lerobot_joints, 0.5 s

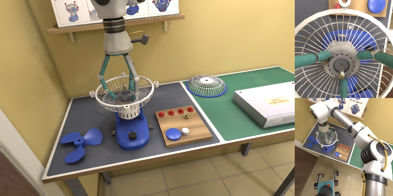R joints 77 32 -82 68 -99 88 90, 616 -141 150, -4 2 -100, -58 81 4, 60, tips 0 -35 199, 29 18 200, -35 20 199. Torso joints 420. Base. Camera 182 62 454, 69 -45 -57, -59 -80 -8
{"j1.pos": 76.6, "j2.pos": 32.0, "j3.pos": -81.7, "j4.pos": 68.2, "j5.pos": -99.2, "j6.pos": 87.5, "j7.pos": 90.2, "grip.pos": 34, "thumb_x.pos": 0.0, "thumb_y.pos": -35.5, "thumb_z.pos": 199.4, "index_x.pos": 29.0, "index_y.pos": 17.7, "index_z.pos": 199.6, "middle_x.pos": -34.5, "middle_y.pos": 19.6, "middle_z.pos": 199.1, "t1.pos": 419.6, "forward.pos": 0.0, "left.pos": 0.0, "turn_left.pos": 0.0}

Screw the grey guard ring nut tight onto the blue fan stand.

{"j1.pos": 78.0, "j2.pos": 32.2, "j3.pos": -84.4, "j4.pos": 68.8, "j5.pos": -98.3, "j6.pos": 86.0, "j7.pos": 12.3, "grip.pos": 32, "thumb_x.pos": 0.0, "thumb_y.pos": -34.5, "thumb_z.pos": 200.1, "index_x.pos": 29.2, "index_y.pos": 17.7, "index_z.pos": 199.5, "middle_x.pos": -30.5, "middle_y.pos": 17.6, "middle_z.pos": 199.1, "t1.pos": 419.6, "forward.pos": 0.0, "left.pos": 0.0, "turn_left.pos": 0.0}
